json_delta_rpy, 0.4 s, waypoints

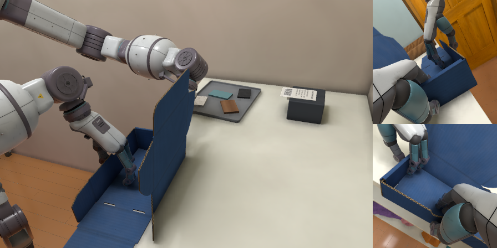R 471 354 839, -21 -11 -97, 86 45 -24, 44, tips 26 64 147, 30 130 153, 5 127 154. L 502 550 827, 11 -18 -98, -49 85 -21, 2, tips 23 -59 147, 33 -81 157, 5 -82 158. Base. Camera 1113 106 1370, -65 54 -53, 66 75 -5

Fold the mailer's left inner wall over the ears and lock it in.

{"right": {"position": {"x": -2.2, "y": -3.8, "z": -15.4}, "rotation": {"roll": -1.9, "pitch": 3.6, "yaw": -0.7}, "grip": 0.24, "thumb": {"thumb_x": 0.1, "thumb_y": 4.2, "thumb_z": -1.9}, "index": {"index_x": 0.0, "index_y": 0.1, "index_z": 0.0}, "middle": {"middle_x": -1.5, "middle_y": -3.4, "middle_z": 2.3}}, "left": {"position": {"x": 0.1, "y": 2.7, "z": -12.7}, "rotation": {"roll": 0.0, "pitch": 0.1, "yaw": 0.0}, "grip": 0.00, "thumb": {"thumb_x": 0.0, "thumb_y": -8.6, "thumb_z": 0.0}, "index": {"index_x": -1.0, "index_y": 11.7, "index_z": -3.0}, "middle": {"middle_x": 0.2, "middle_y": 8.8, "middle_z": -3.2}}, "base": {"forward": 0.0, "left": 0.2, "turn_left": 0.0}}
